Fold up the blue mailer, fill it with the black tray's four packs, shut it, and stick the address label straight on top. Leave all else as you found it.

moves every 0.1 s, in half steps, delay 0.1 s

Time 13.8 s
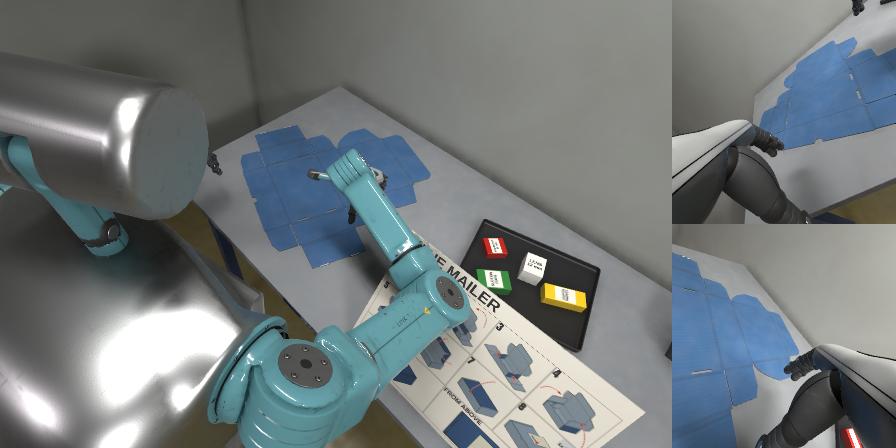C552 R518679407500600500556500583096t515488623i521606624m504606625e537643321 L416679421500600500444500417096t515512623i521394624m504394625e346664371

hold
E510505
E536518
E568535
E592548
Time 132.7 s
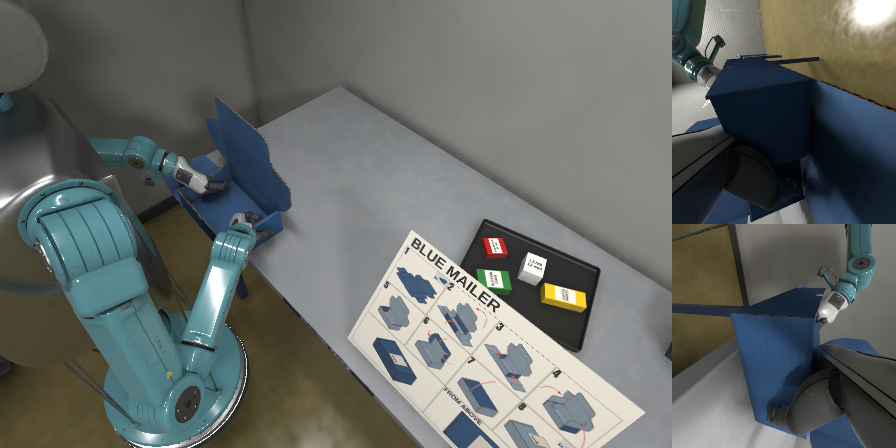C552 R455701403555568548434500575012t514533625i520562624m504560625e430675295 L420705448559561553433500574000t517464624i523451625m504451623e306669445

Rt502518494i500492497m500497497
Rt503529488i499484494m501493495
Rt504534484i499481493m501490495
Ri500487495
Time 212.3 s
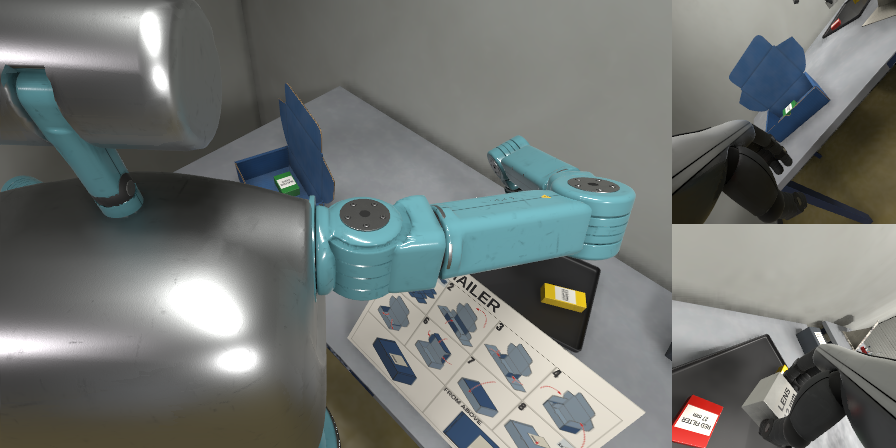C552 R605679382494599484596501471039t516518624i521573625m504573625e580599331 L389675390501598519426513434036t515479624i521427626m504428625e340654306

R396500537500462504500e495498524
R395500531500462504500e493496526
R393500527500462506500
R393504521500462506500
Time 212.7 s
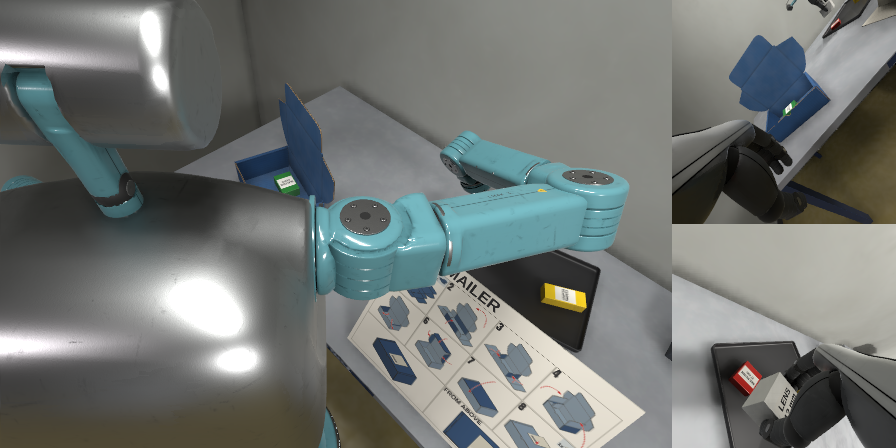C552 R583678390497598483600503499040t515518624i521572625m504573625e579599335 L389675390501598519426513435036t515479624i521427626m504428625e340654306

R393502517502462504500
R392500511502462504500
R392500505502462506500
R392502499502462506500e484504539
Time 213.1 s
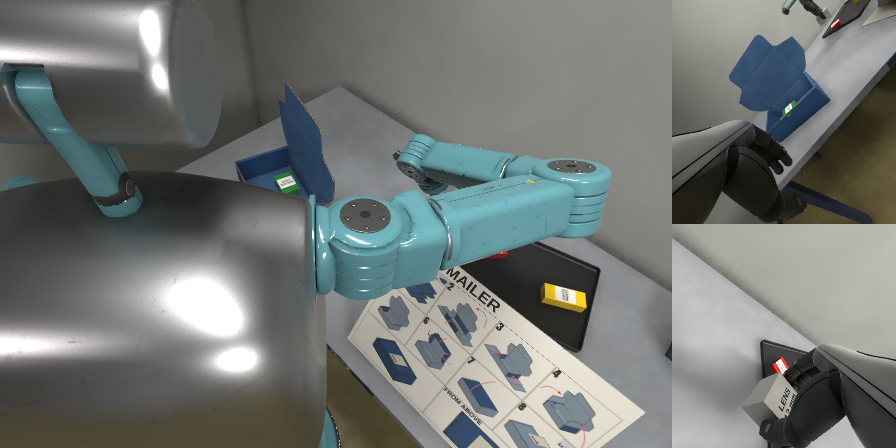C552 R560679393499599483596505527040t515518624i521572625m504573625e577600341 L389675390501598519426513434036t515479624i521427626m504428625e340654306

R392500495502462504500e478504547
R392500493502464504500e476508549
R389500489502464506500e472514549
R391500485502462506500e466512554
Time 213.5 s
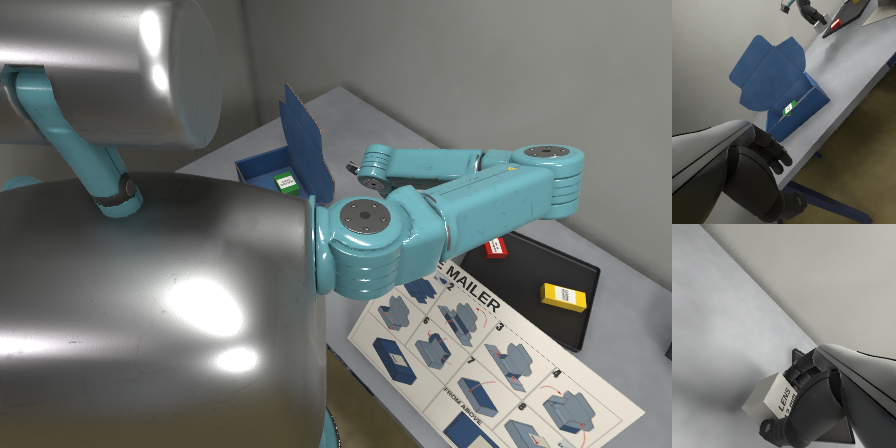C552 R537679393501599485585507553040t515518624i521572625m504573625e573602351 L389675390501598519426513435036t515479624i521427626m504428625e340654306

R393500483504462506500
R395500487504462504500
R397498489502462504500
R404498494502462504500
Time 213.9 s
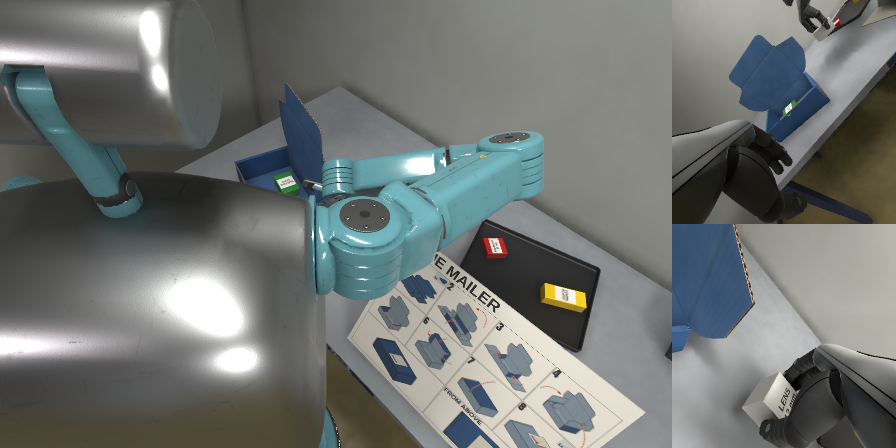C552 R515679390502599488567508574040t515518624i521572625m504573625e564605363 L389675390501598519426513434036t515479624i521427626m504428625e340654306

R410498498502462504500e444508551
R416496506504462502500e446504546
R422494512504462500500e448498542
R431492519502462500500
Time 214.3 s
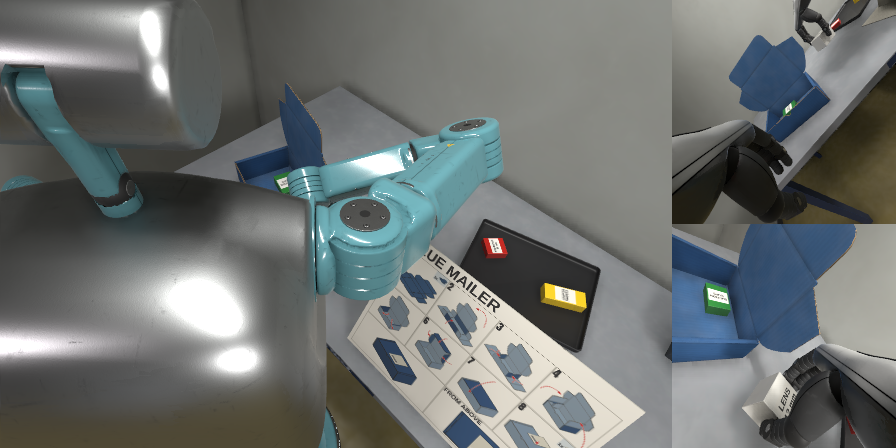C552 R495678389503600491543507590040t515518624i521572625m504573625e553608374 L389675390501598519426513434036t515479624i521427626m504428625e340654306

R439492527502462500500
R448490536504462498500
R456490544504462498500
R468488553504462496500
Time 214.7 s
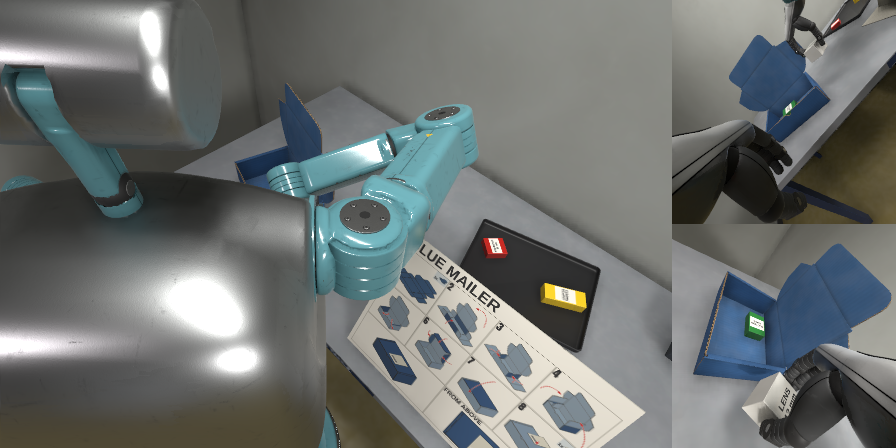C552 R482677395507600494517505599040t515518624i521572625m504573625e544606380 L389675390501598519426513435036t515479624i521427626m504428625e340654306

R477488561504462496500e498466506
R485488569504462496500
R489490573506462494500
R493496574506462494500
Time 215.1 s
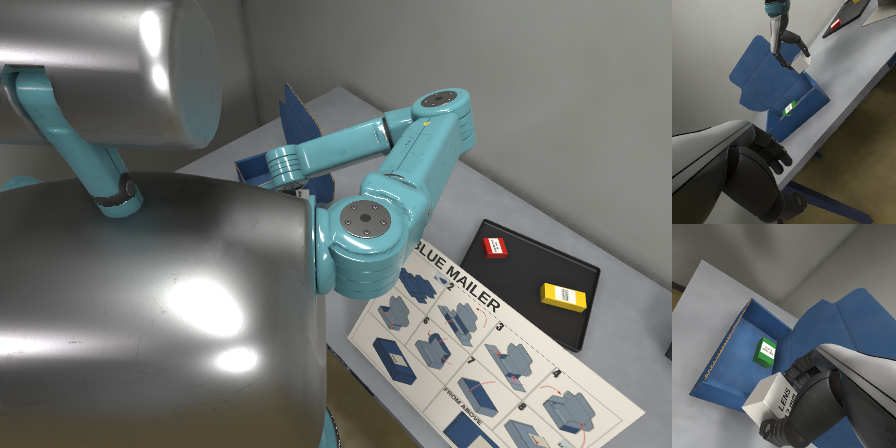C552 R477675408511599499489502599040t515518624i521572625m504573625e543600381 L389675390501598519426513435036t515479624i521427626m504428625e340654306

R493506572504462496500
R493530566504466496500e492502504
R495550556504472496500e482514509
R497540532502484498500
